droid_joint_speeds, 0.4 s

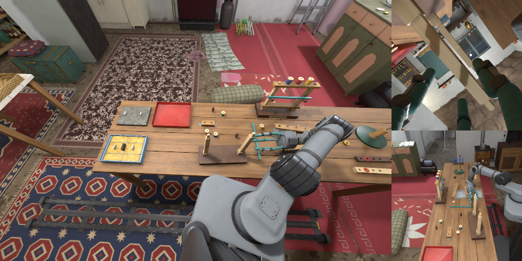R joints 26 8 85 75 -12 131 140, 426 -15 184, -36 93 -3, -93 -36 -6, 66. Torso joints 836. Base. Camera 5 190 855, 49 17 -86, 32 -95 0

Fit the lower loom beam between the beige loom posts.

[0.01, 0.04, -0.21, 0.03, 0.05, -0.24, -0.41, 0.35, 0.000, 0.000, 0.000, 0.000]
